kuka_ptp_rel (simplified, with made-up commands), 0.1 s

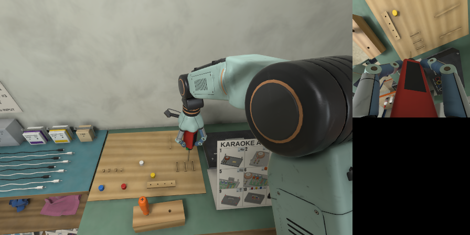R joints -16 27 89 -2 59 70, 506 148 245, -2 -1 -100, 61 -79 0, 41, tips 0 -27 145, 26 15 146, -24 15 145. Torso joints 301. Base. Camera 55 209 762, 75 -1 -66, -2 -100 0

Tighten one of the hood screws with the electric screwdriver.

PTP_REL {A1 0.96, A2 1.16, A3 -2.14, A4 0.29, A5 1.09, A6 0.50}
GRIP(26.2)
SET_index({index_x 0.1, index_y -0.3, index_z -1.0})
